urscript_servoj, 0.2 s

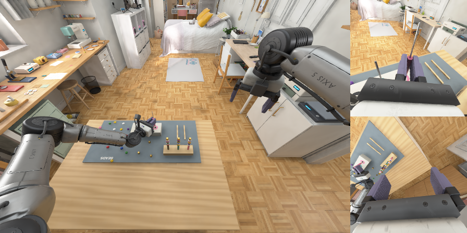R joints 112 5 -98 54 -69 98 -131, 624 -13 431, 0 0 -100, 0 -100 0, 94. L joints 64 71 -105 110 -43 -52 -53, 548 406 134, 99 3 -11, 3 -100 0, 11. Torso joints 374. Base. Camera 226 41 701, 56 35 -75, 53 -85 0
servoj([1.9487, 0.0857, -1.7068, 0.9387, -1.2064, 1.7118, -2.2880]) # right
rq_move(0) # right
servoj([1.1246, 1.2338, -1.8262, 1.9149, -0.7479, -0.9153, -0.9308]) # left
rq_move(224) # left
set_torso([0.374])
set_base([0.000, 0.000, 0.0000])

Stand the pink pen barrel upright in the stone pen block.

servoj([1.1061, 1.2245, -1.8240, 1.9007, -0.7888, -0.9379, -0.8995]) # left
rq_move(254) # left
set_base([0.000, 0.000, -0.0001])
